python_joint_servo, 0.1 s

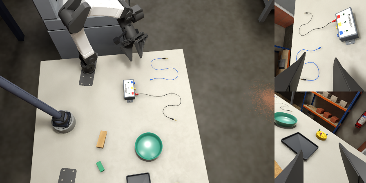R joints -61 18 130 73 13 12, 294 -379 130, 78 60 -17, 57 -59 57, 75. L joints -40 -4 129 57 39 32, 303 311 115, 48 -61 -63, -77 6 -64, 59. Camera 397 -360 1151, -6 43 -90, 100 9 -2
right.servo_j([-1.073, 0.318, 2.271, 1.280, 0.230, 0.215])
right.gripper.move(0.075)
left.servo_j([-0.690, -0.070, 2.250, 0.994, 0.686, 0.561])
left.gripper.move(0.059)

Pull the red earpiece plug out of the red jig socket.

left.servo_j([-0.584, -0.126, 2.255, 0.946, 0.768, 0.599])
